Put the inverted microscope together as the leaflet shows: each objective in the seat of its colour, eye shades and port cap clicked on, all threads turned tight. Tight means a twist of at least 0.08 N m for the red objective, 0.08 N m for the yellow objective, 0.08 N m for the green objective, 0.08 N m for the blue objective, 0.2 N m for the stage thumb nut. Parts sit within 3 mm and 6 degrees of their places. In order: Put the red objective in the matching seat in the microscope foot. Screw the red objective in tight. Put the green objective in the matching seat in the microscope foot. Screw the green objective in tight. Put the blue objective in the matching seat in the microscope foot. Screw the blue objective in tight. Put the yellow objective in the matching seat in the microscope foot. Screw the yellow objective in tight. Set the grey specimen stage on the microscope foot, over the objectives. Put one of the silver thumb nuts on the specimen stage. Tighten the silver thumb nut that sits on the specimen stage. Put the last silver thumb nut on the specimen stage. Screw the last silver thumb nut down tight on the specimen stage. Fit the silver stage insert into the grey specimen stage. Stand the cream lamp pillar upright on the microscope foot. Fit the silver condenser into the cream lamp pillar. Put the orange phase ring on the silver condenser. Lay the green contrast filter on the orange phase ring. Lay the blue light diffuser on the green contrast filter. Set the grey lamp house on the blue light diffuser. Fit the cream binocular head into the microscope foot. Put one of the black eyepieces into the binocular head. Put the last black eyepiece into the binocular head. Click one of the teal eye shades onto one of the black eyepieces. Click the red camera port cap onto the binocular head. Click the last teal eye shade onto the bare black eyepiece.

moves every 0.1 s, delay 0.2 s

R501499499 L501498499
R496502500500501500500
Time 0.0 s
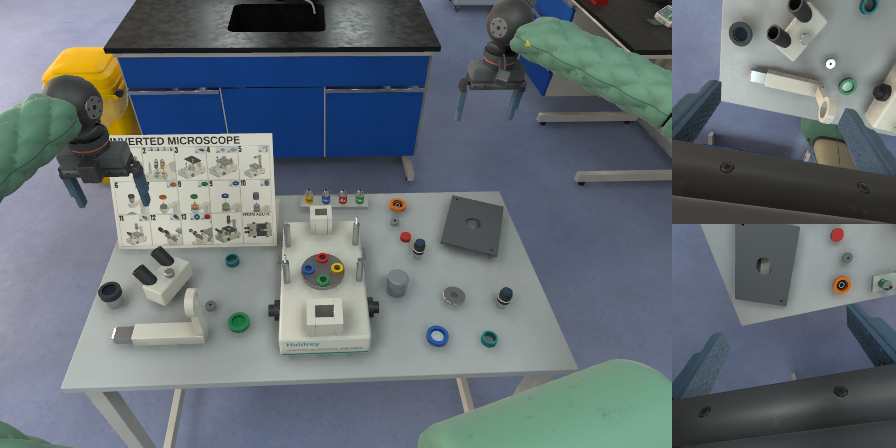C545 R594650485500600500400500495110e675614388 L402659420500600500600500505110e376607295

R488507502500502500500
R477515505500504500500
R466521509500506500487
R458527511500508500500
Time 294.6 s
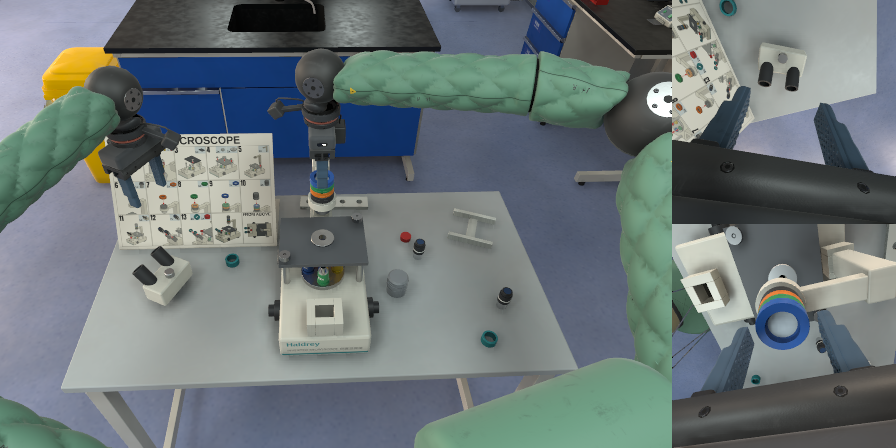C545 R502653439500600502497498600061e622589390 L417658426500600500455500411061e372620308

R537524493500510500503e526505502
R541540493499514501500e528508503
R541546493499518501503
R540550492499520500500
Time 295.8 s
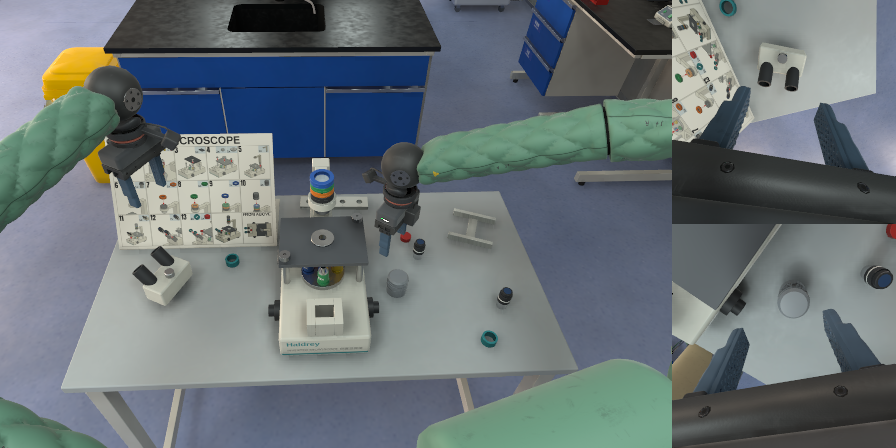C545 R544703430500600500560500580070e653596389 L417658426500600500455500411061e372620308

R505522498500504500500
R503511498
hold
hold
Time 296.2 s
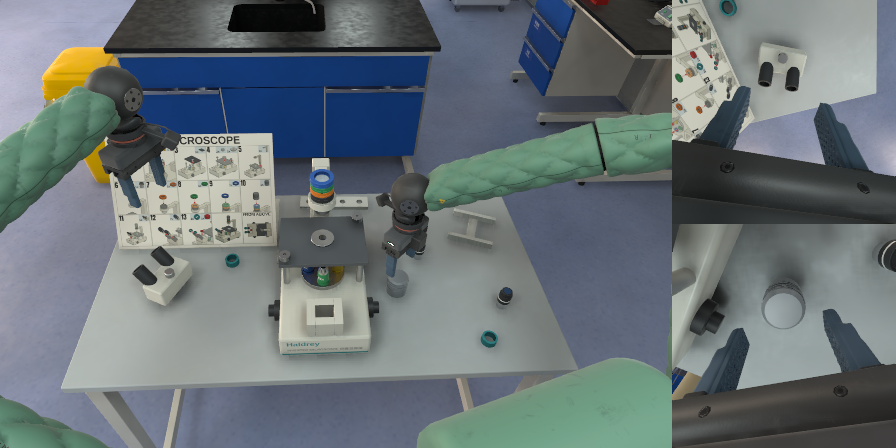C545 R548717430500600499567500574070e653600391 L417658426500600500455500411061e372620308

R501500499
R500509499
R500519499
R500526499
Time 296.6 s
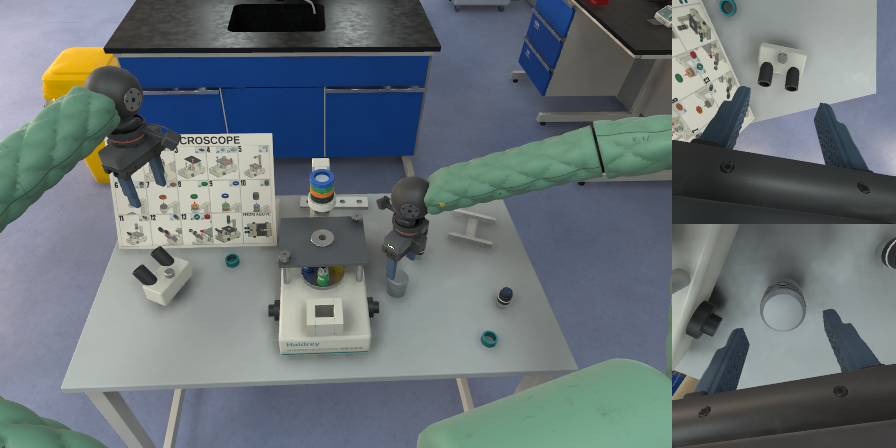C545 R548719429500600500567500574070e652601392 L417658426500600500455500411061e372620308

R501527499
R502526499e495524514
R501521499e501531515
R501511499e502524511
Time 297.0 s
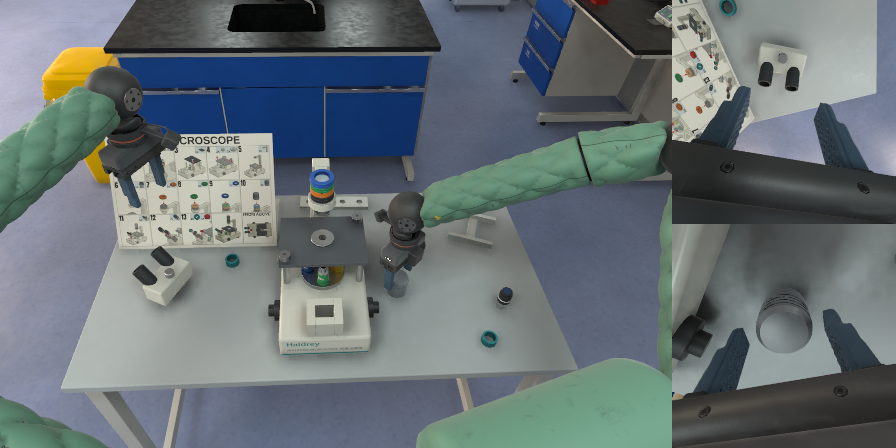C545 R548730429500600499567500574070e650607396 L417658426500600500455500411061e372620308

Re499513506
R501498499501500500500
R500498498501500500468
hold
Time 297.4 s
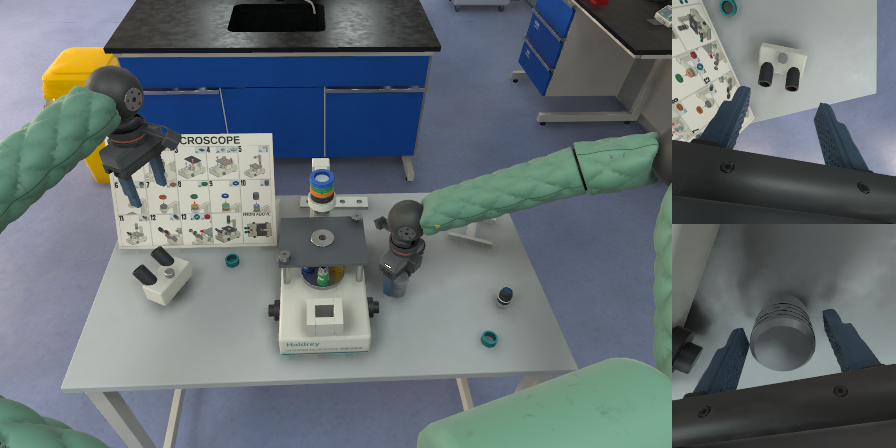C545 R548733429500600500567500574070e652612398 L417658426500600500455500411061e372620308

hold
hold
hold
hold
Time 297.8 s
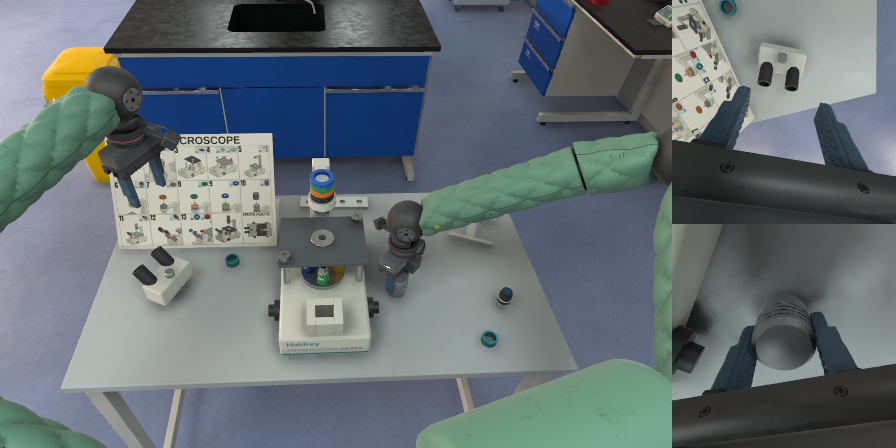C545 R548733429500600500567500574049e652612398 L417658426500600500455500411061e372620308

R501489499
R501477499
R499462500500501500500
R496453499500502500500
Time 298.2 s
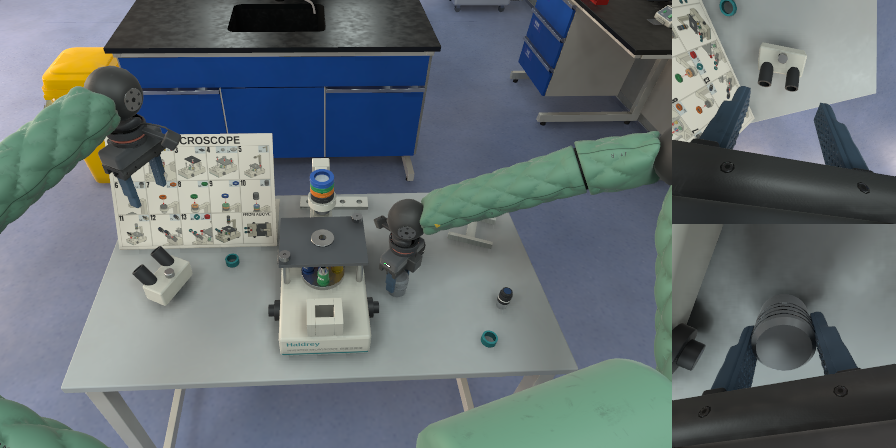C545 R548728429500600500568500574049e653610396 L417658426500600500455500411061e372620308

R492443500500503500500e498480490
R489440501500504500500e494478490
R486439502500504500500e490479491
R484440502500504500500e487480491
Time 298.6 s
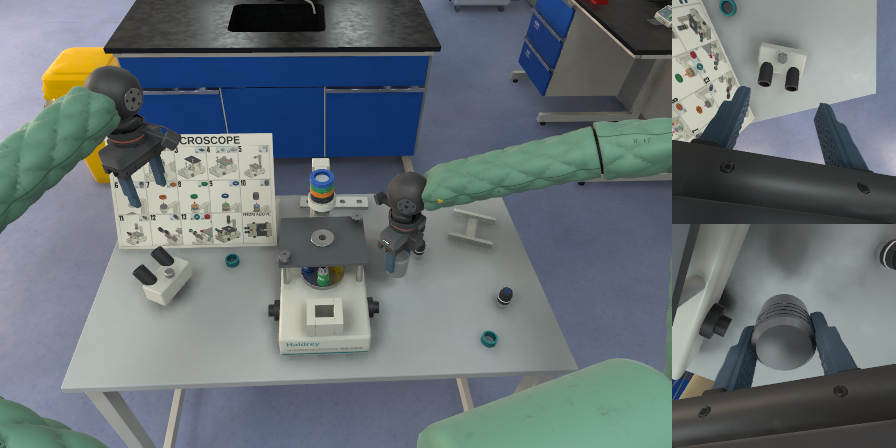C545 R544708430500600500570500571049e654600391 L417658426500600500455500411061e372620308

R482440502500505500500e484481492
R480440502501505500500e481482493
R478441503501505500500e478483494
R476442503500505500500e474484495
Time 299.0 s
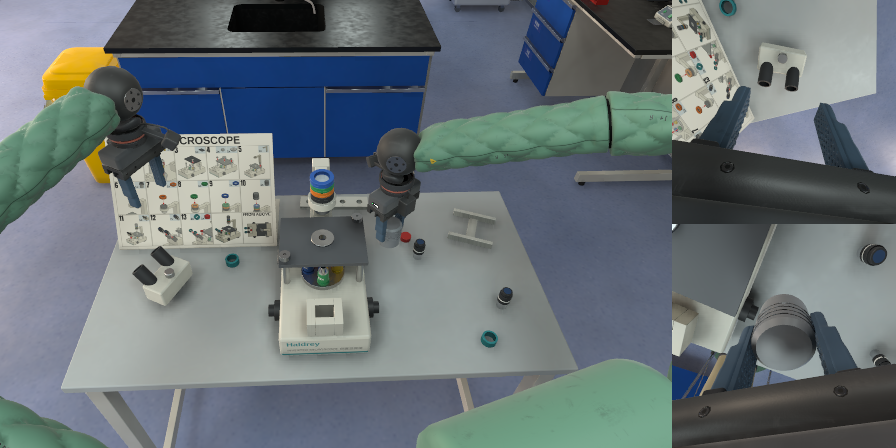C545 R537683431500600501575499566049e650590386 L417658426500600500455500411061e372620308

R473443503500505500500e470484495
R471444504501505501500e468486496
R470446504501505500500e464488497
R468447504500505500500e460490498
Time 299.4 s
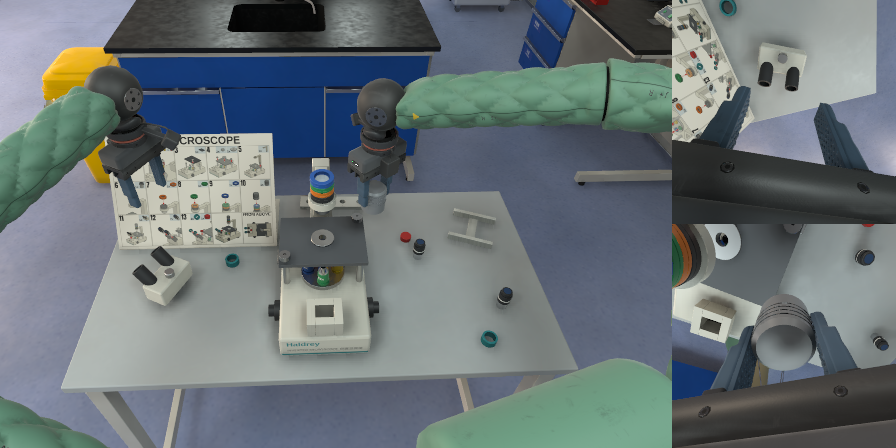C545 R525660433500600501580499561049e640582382 L417658426500600500455500411061e372620308

R465452504500504500500e456492499
R464460505501504501500e455496501
R466476505e456502504
R471492504501502500500
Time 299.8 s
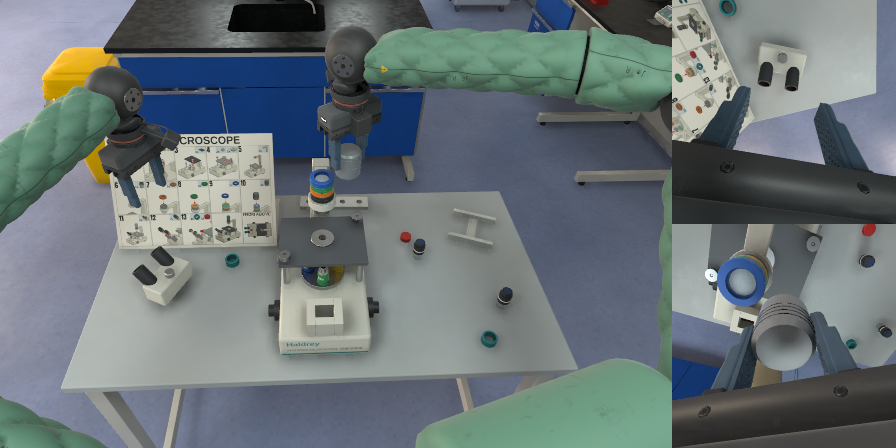C545 R508639437500600501584499555049e625577380 L417658426500600500455500411061e372620309

R483507502500501500500
R493512500
R501509500
R502502499
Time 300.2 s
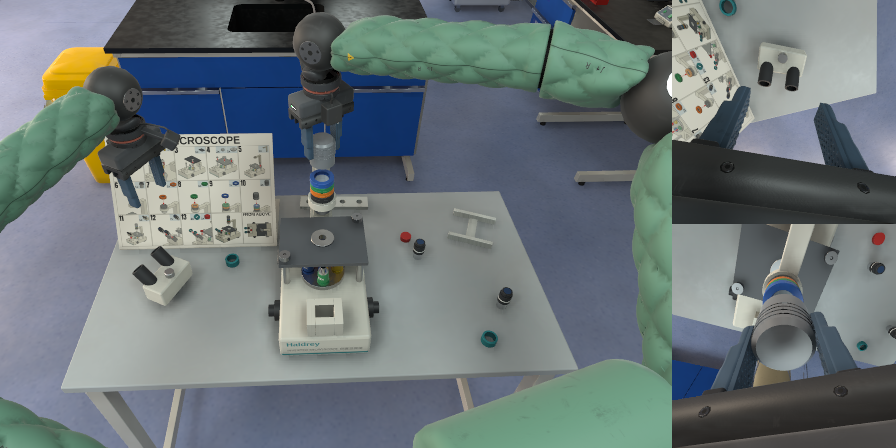C545 R502642438500600501584499554049e617578381 L416658426500600500455500411061e372620309

hold
hold
hold
R501499499
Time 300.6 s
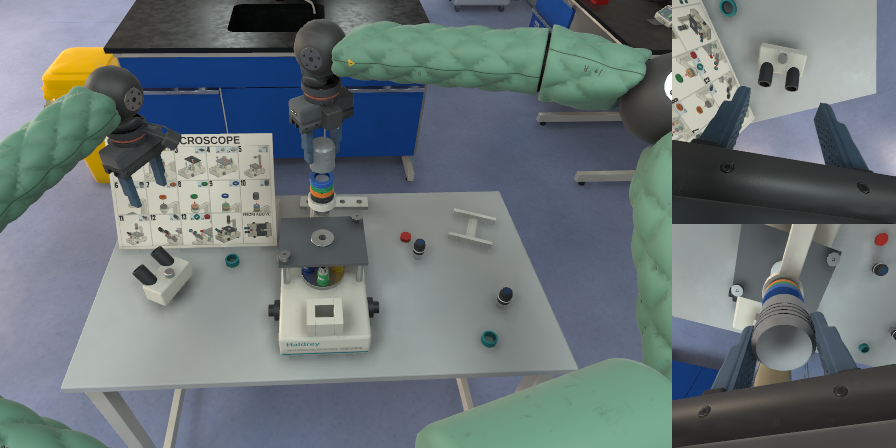C545 R502643438500600501584499554049e616578381 L417658426500600500455500411061e372620308

hold
R502499499
hold
hold
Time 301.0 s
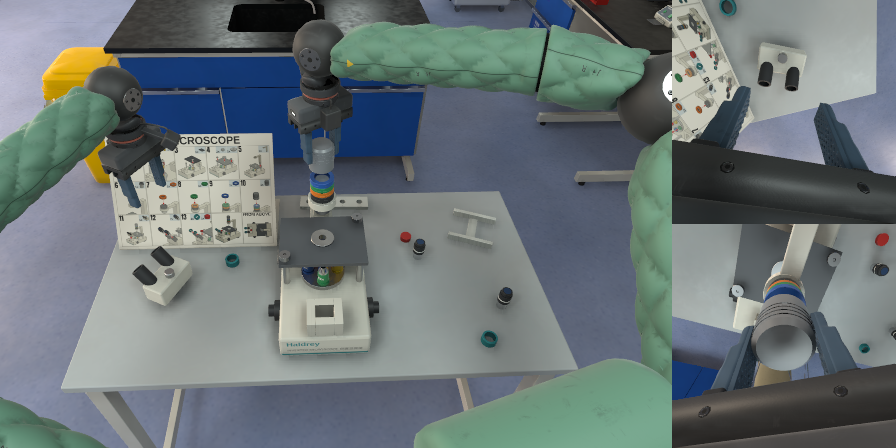C545 R502643438500600501584499554049e617578382 L417658426500600500455500411061e372620309

hold
R501500498
R501502499
R502503499
R502503499
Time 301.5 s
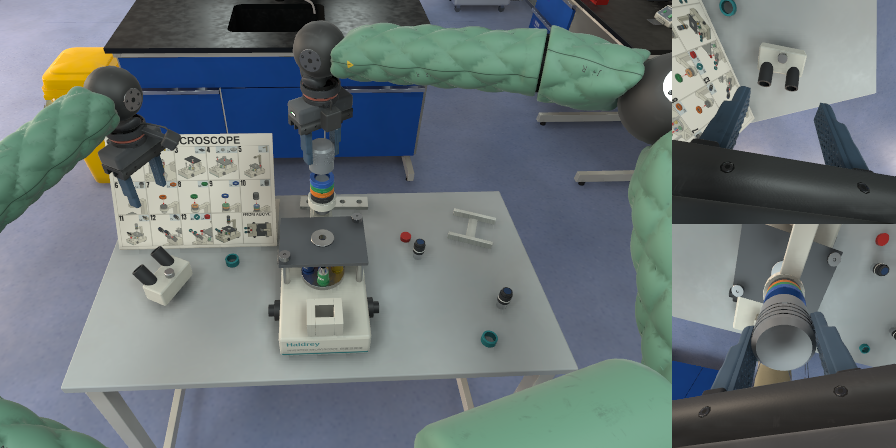C545 R501644438500600501584499554049e616579382 L417658426500600500455500411061e372620309

R502504498
R502504498
R501504499
R501503499
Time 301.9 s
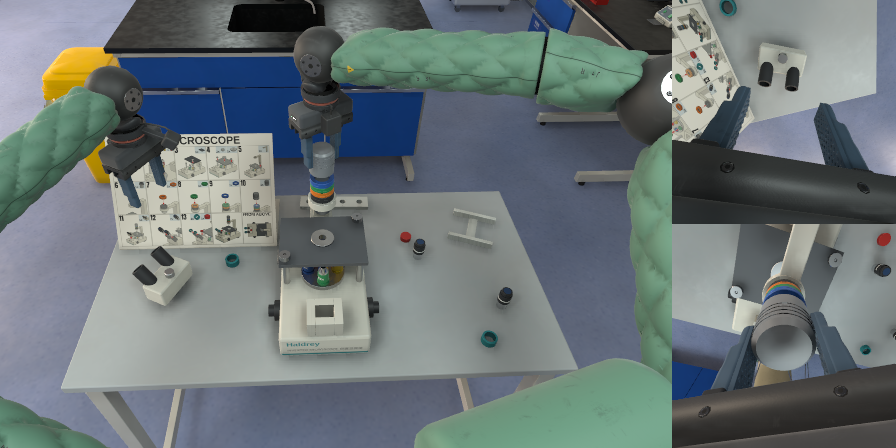C545 R502646438500600501584499554049e617579382 L417658426500600500455500411061e372620309

R501504499
R502503499
R502503500
R502502500
